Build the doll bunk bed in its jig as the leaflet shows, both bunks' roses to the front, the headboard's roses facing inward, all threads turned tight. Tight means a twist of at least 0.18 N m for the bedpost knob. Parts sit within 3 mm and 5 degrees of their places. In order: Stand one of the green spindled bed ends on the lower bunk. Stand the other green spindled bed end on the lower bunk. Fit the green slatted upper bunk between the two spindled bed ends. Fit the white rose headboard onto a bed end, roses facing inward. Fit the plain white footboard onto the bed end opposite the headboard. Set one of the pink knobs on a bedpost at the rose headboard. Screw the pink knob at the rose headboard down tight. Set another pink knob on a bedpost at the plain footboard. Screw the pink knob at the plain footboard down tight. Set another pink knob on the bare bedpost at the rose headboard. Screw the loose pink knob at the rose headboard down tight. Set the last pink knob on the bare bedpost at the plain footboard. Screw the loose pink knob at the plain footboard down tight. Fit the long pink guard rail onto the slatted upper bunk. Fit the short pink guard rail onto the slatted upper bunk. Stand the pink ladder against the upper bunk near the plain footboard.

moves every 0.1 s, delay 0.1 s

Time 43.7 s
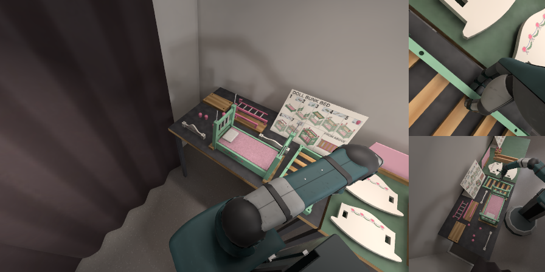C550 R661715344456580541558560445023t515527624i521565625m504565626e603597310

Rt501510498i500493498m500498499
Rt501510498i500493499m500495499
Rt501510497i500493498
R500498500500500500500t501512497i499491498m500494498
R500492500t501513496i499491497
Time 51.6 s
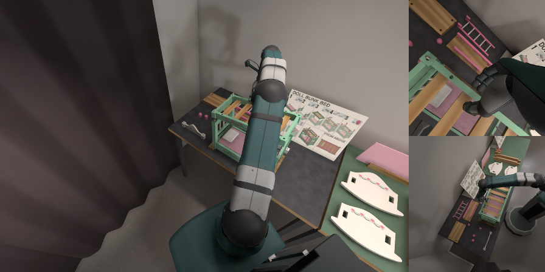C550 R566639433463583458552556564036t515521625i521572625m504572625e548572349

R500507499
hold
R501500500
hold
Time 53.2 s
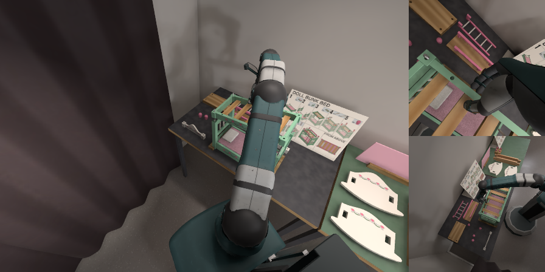C550 R566642433463583458552556564027t515525625i521566626m504566626e548572349

Rt500503499i500497499m500497499
Rt500505499i500494499m500496499
Rt500506498i500494498m500495498
Rt500507498i500494498m500495498
Rt500508498
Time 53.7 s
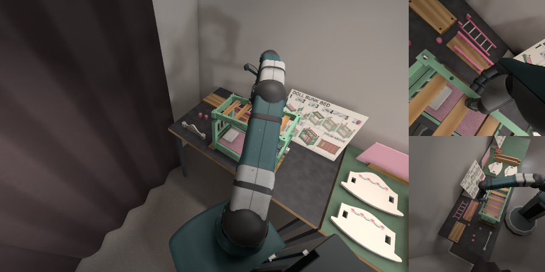C550 R566643433463583459552556565018t515530624i521561625m504563625e548572349

Rt501509498i499494499m500494499
Rt501510497m500494498
R499498499t501511497i499493498
R499497499t501512497i500492498m500493498
R499495500t501513496i500491497m501492497
R499493500
R499492500t501515496i499490497
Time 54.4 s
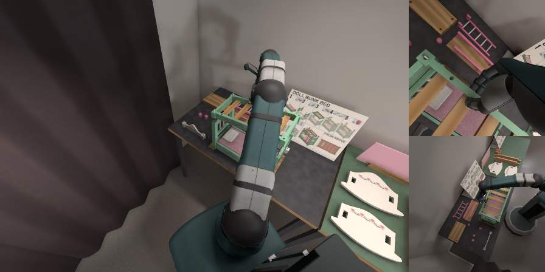C550 R566642433463583459552555565017t515530624i521561625m504563626e548572349

R500493499t501516495i499490497m500492497
Ri499489496
R500497500i500490496
Rt502514496i500491497
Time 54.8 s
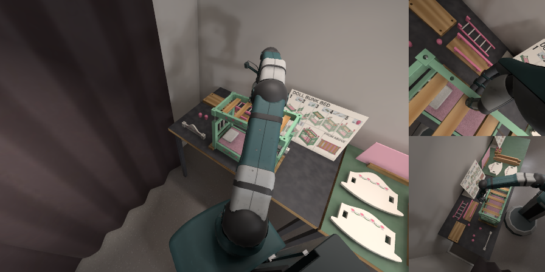C550 R566640433463583459552555565016t515531624i521560625m504563626e548571348

R499499500498501501500t502513496i500492497
hold
hold
Rt503515496
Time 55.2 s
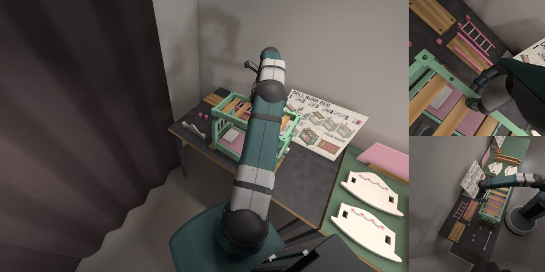C550 R566640433462583459553556564017t515530624i521560625m504563626e548572349

Rt503517495i499491498
Ri499491497
R499500498
Rt503515495i500492497
Rt503514496
hold
Rt503515496
R500498499
R501496498499499500500
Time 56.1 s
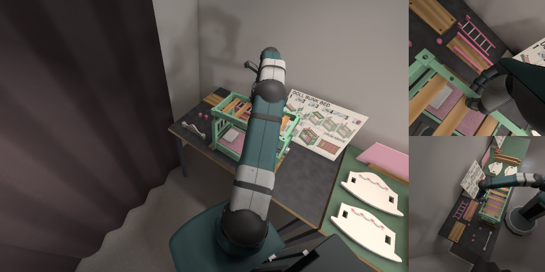C550 R566640433462583459553556564017t515530624i521560625m504563626e548572349

R502494498
R503493497t503514496i499493498
R504494497
R504495497499499500500t503512496i500494498m500493497
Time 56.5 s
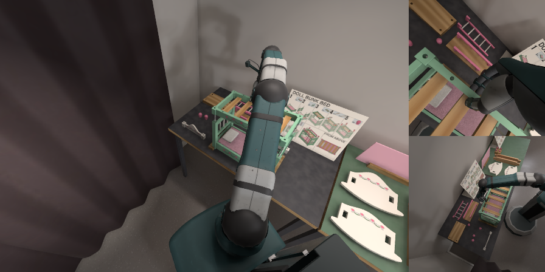C550 R567638432463583458552556565017t515530624i521560625m504562626e548571348

R505496497m500494497
R505496497t502511497
R504497497t502514496i499493498m500494498
Rt502518494i499490497m500493497
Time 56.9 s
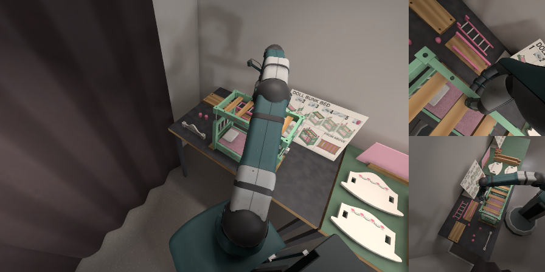C550 R569637431463583458551556565017t516530624i521560625m504562625e549570348

Rt503519494m500492497
hold
Rt503518494
Rt504527490i499485494m501490496
Rt504532486i499481492m501488495
Rt504533485i499480491m501487494
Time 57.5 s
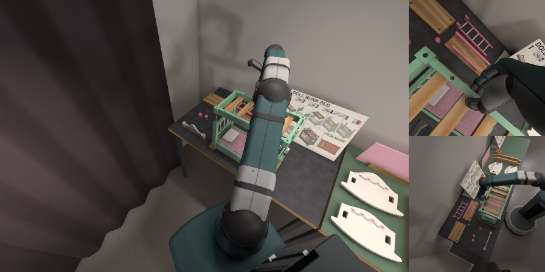C550 R569637431463583458551556565015t516531624i521560625m504562625e549570347

R500497500t504532486m500486494
R501496499t504529487i499479491
R501496499
R501496499t504528488i498482493m501488495
